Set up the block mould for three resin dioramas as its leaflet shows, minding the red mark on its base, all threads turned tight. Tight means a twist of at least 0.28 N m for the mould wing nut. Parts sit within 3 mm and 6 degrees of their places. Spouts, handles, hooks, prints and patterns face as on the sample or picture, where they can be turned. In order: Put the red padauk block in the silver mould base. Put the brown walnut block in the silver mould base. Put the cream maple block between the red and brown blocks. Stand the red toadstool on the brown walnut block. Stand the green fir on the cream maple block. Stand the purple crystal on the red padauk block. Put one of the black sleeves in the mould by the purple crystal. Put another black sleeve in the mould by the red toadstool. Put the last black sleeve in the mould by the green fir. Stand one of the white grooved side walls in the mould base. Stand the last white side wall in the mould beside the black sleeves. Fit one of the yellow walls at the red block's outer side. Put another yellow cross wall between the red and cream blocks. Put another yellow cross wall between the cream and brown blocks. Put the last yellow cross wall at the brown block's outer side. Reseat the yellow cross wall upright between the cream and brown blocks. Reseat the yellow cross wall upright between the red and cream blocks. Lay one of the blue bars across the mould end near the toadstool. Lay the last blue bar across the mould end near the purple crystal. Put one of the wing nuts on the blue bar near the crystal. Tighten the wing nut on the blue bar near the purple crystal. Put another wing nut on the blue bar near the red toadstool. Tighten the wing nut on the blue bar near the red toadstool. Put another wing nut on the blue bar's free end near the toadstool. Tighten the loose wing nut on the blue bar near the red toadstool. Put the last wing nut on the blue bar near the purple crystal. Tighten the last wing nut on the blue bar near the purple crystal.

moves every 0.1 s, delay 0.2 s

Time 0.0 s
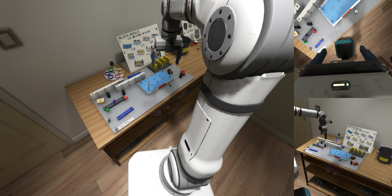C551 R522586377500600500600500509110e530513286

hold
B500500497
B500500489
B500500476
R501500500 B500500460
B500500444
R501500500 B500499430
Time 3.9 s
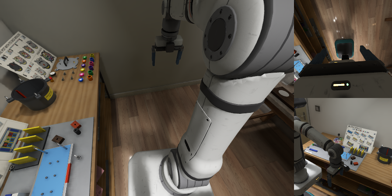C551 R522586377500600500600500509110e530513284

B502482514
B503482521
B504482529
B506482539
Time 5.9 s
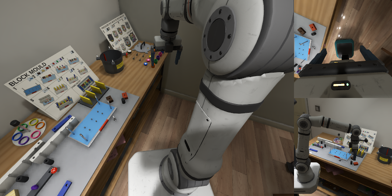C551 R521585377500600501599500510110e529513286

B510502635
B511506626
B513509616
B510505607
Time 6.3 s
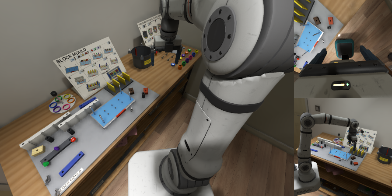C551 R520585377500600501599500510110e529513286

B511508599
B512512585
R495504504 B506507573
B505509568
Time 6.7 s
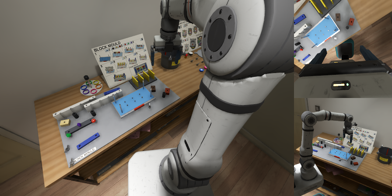C551 R521586376501600500599499510110e532512284

R501499499 B505514555
B503512550
R505499498 B501512547
B502515535
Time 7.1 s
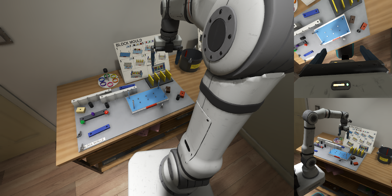C551 R521586377501600500599499510110e531513285

R497502503 B501515527
R502500500500501500500 B499515521
B498516511
R500500501
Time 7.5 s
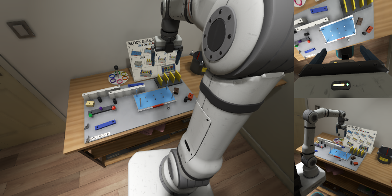C551 R521586377500600501600499510110e530513286

hold
R501499499
hold
hold
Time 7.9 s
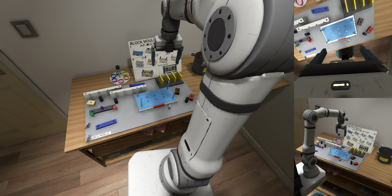C551 R522586377501600501600499509110e530513286

hold
R505506501500502500460 B500500500
R512513502500504500460
R523525505500507500460
R532532503500509500460
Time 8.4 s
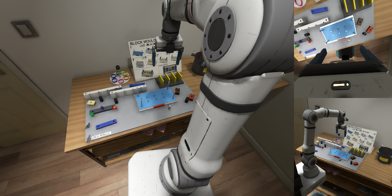C551 R524588377500600501600499507108e531513286

R536537503500511500460
R537541506500512500460
R538541505500512500465
R538540504500512500500
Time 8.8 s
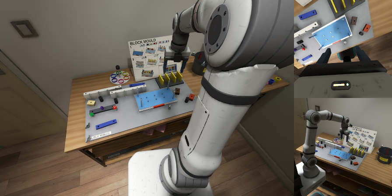C551 R538603379500600500600500491072e533514292

R537540505500511500500
R537540506500511499500
R538539506500512499500
R538540505500512500500
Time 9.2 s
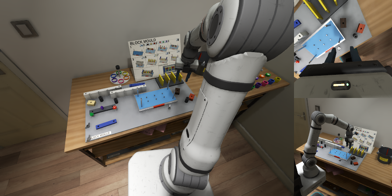C551 R554621382500600500597500475046e539517302

R537540505500512500500
R537540505500511499500
R534541505500510499500
R529540504501509500500
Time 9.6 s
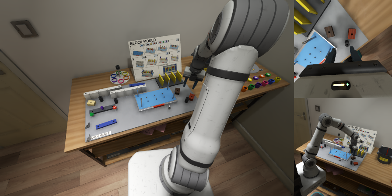C551 R568636383500600500592500460046e545522310

R518532502501506500500
R509521501500503499500
R502510500500501499500
hold
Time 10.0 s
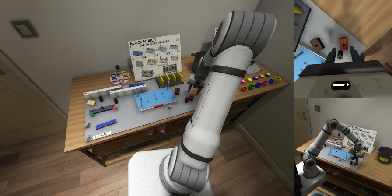C551 R578651385500600500587500450046e554530322

R500500500
hold
R500500500
hold
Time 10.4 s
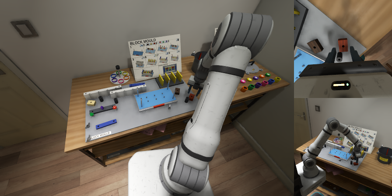C551 R579652385500600500587500450046e554530322

hold
hold
R501507500
R501514500500499500500
R501518500
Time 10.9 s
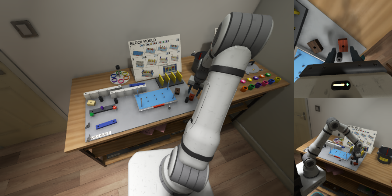C551 R579653385500600500587500450046e554531323

R500517500
R500511500
hold
hold
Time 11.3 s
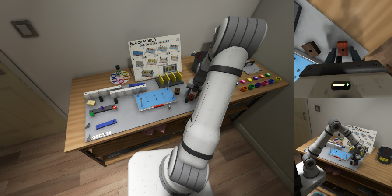C551 R579660385500600500587500451046e556534326

R500499500500500500481
hold
hold
hold
hold
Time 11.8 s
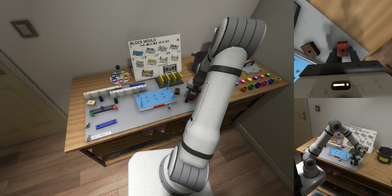C551 R579660385500600500587500451034e556534326

hold
R500491500
R499481500
R496467500500502500500
R491459501500504500500
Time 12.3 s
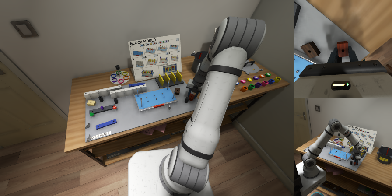C551 R579658385500600500587500451033e555532324

R479456503500509500500
R468460504500513500500
R458464505500517500500
R454469505500519501500
